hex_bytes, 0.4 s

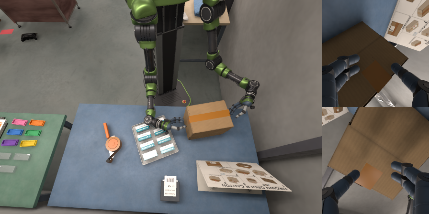R 127 983 327, 99 9 11, -14 62 77, 59, tips 0 -39 146, 12 38 147, -12 38 147. L 489 959 386, -64 50 -59, 6 -73 -69, 60, tips 0 39 145, 12 -38 146, -12 -38 147. Base. Camera 1910, -2 91 42, 100 3 0

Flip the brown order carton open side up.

8037FD8058127E581286E80080080080080080080080080083678F85484080081B85A800800800800800800800800800800800800
